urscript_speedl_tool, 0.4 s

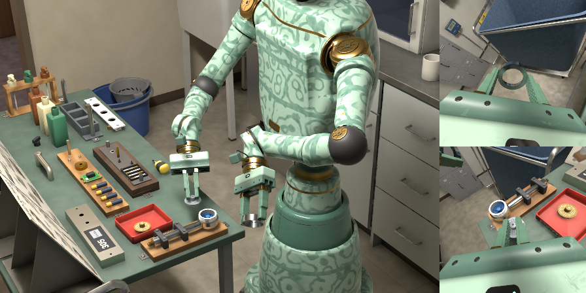R -114 1140 1708, 8 58 -81, -100 2 -8, 14. L 49 1073 1496, -7 57 -82, -63 61 48, 57. Base. Camera 1220, -2 50 87, 100 3 0

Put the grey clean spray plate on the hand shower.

speedl(in_tool([0.069, -0.068, 0.014, 0.15, 0.01, -0.11]), a=5) # right
rq_move(254) # right
speedl(in_tool([0.000, 0.000, 0.000, 0.00, 0.00, 0.00]), a=5) # left
rq_move(144) # left
set_base([0.000, 0.000, 0.000])
